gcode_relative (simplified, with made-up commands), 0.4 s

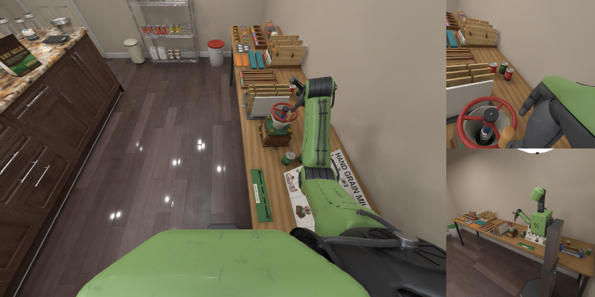R 641 -338 328, 21 14 -97, 65 -76 3, 28, tips 15 17 125, 15 76 125, 7 44 74, -10 40 66. Base. Head 0 58. Camera 120 0 803, 53 0 -85, 0 -100 0

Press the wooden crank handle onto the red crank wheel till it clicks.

G91 G1 X-73.9 Y21.9 Z17.3 A-0.2 B-0.1 C-2.6 S27.8
